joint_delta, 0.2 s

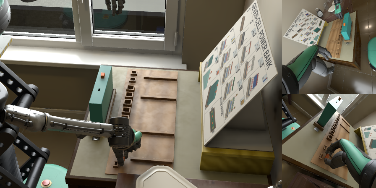R joints 78 47 -106 75 129 -49 -85, 486 -200 830, 2 -2 -100, 0 100 -2, 15, tips 15 31 124, 23 61 126, 7 61 125, -9 40 59, -21 40 54. L joints -3 47 28 117 81 -95 -39, 373 360 1022, 0 1 -100, -63 78 1, 32, tips 15 -23 124, 24 -70 126, 6 -70 126, -10 -40 66, -22 -39 59. Torso joints 326. Base. Camera 626 -1024 1714, -8 79 -61, 99 11 0

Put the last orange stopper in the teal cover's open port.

R556526478554496492540485t500510497i499495499m500495498r499501498l500501498 L500500501501501499501499t500500500i500499500m500500500r500500499l500500500
